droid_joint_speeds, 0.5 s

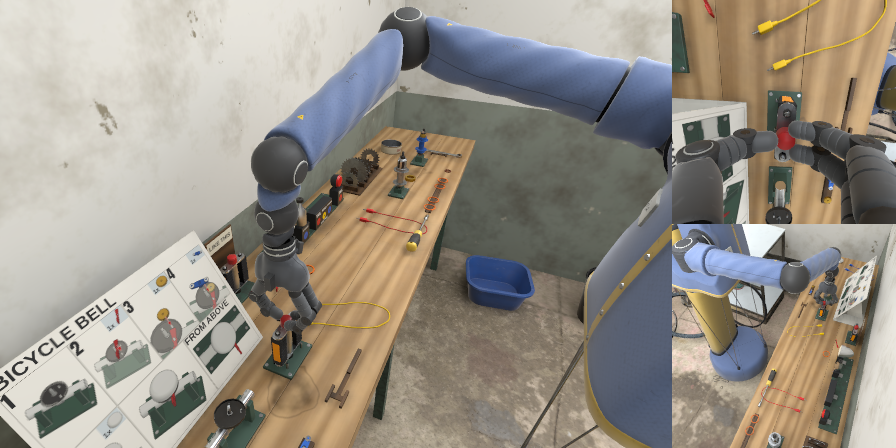R joints 100 6 -111 97 -69 8 -3, 695 134 116, -1 0 -100, -100 -7 1, 12, tips 0 -18 158, 15 14 161, -15 17 161. Torso joints 779. Base. Camera 333 610 736, 39 -75 -54, -88 -47 2

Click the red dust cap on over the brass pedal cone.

[0.00, 0.00, 0.00, 0.00, 0.00, 0.00, 0.00, 0.87, 0.000, -0.019, 0.003, 0.000, 0.020, 0.005, 0.000, 0.022, 0.005, 0.000, 0.000, 0.000, 0.000]
